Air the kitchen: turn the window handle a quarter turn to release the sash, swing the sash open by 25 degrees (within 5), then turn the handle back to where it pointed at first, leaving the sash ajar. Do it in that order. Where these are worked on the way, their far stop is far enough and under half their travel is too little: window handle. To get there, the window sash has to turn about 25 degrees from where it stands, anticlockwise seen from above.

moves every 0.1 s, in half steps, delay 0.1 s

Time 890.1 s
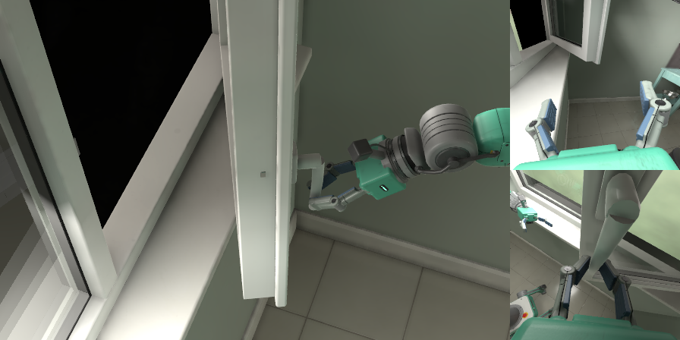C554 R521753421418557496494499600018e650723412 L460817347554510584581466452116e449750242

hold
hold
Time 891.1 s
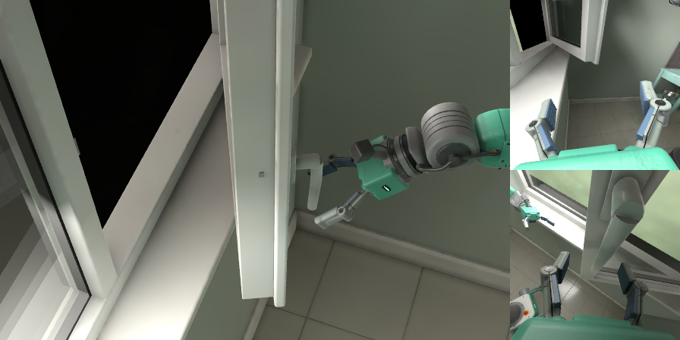C554 R525751421419557492491500600109e653728414 L460817345554509584581466452116e449750243

R569478506
R574476506500500500500
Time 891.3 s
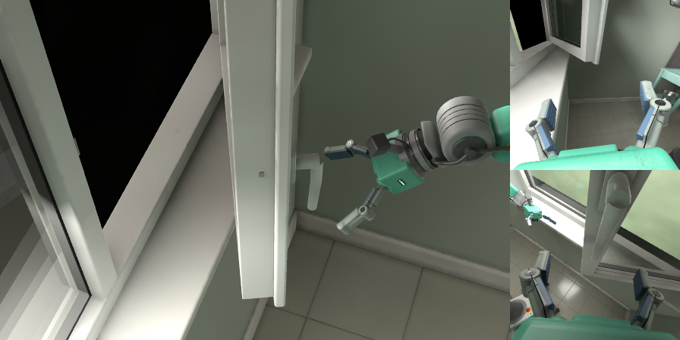C554 R531750421418557493491500600116e659730414 L461816345554509584581466452116e449750243

R561478505
R542484503
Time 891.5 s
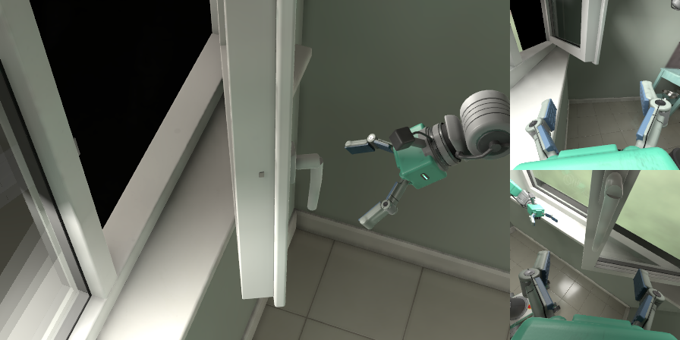C554 R539747422418557492491500600116e665732414 L461816345554509584581466452116e449750243

R520492500
hold
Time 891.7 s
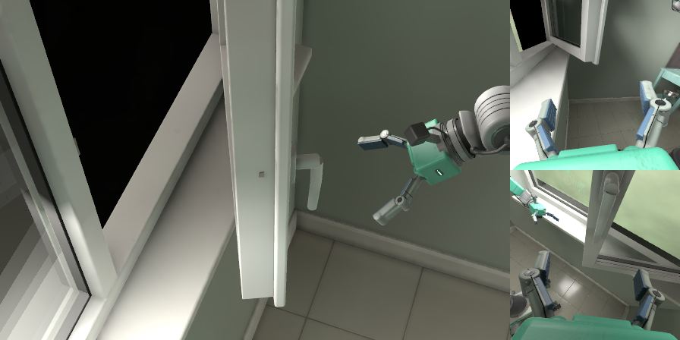C554 R541747423418557492491500600116e667733414 L461816346554510584581466452116e449750243

hold
hold
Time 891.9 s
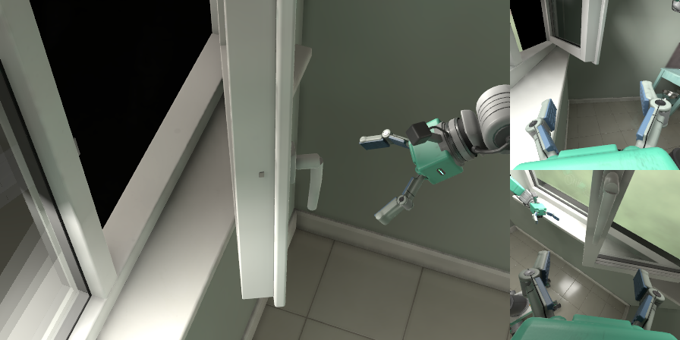C554 R540747422418557492491500600116e667733413 L461817345554509584581466452116e449750243

R502496496
R500496496
R498496495
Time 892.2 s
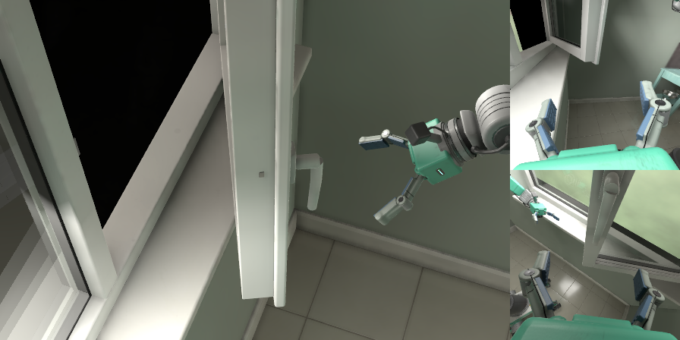C554 R540747422418557492491500600116e667733413 L461817345554509584581466452116e449750243

R498496495
hold
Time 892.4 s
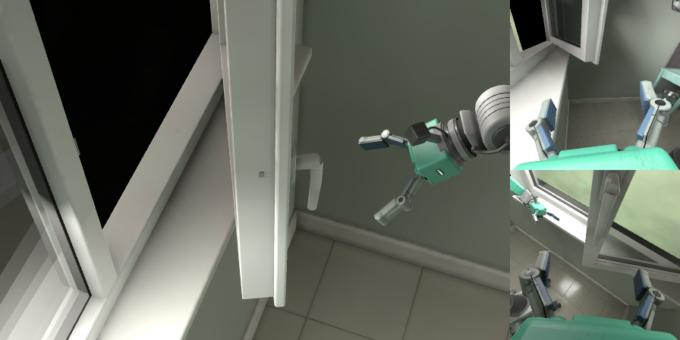C554 R540747422418557492491500600116e667733413 L461816345554509584581466452116e449750243

hold
hold
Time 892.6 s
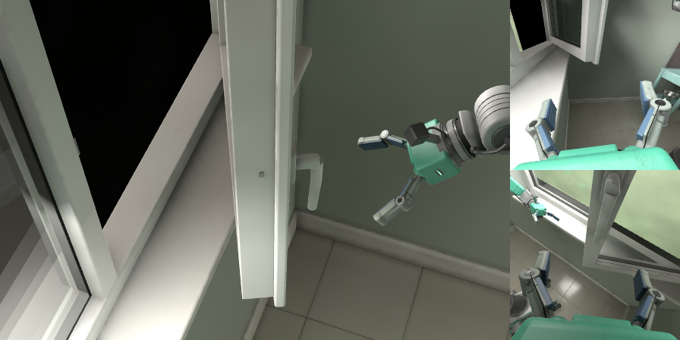C554 R540747422418557492491500600116e667733413 L460817345554509584581466452116e449750243

hold
hold
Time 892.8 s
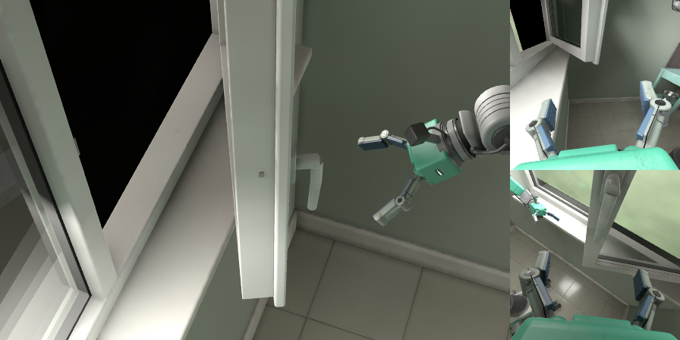C554 R540747422418557492491500600116e667733413 L461816345554509584581466452116e449750243

hold
hold
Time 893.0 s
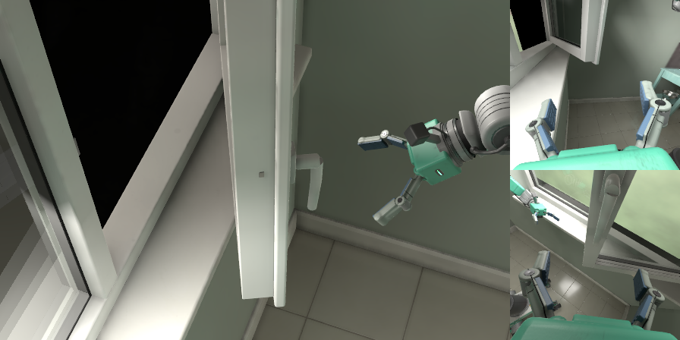C554 R540747422418557492491500600116e667733413 L460816345554509584581466452116e449750243

hold
hold
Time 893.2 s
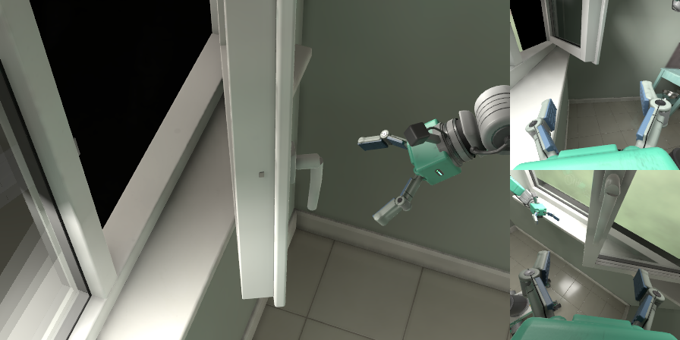C554 R540747422418557492491500600116e667733413 L461816345554509584581466452116e449750243

done
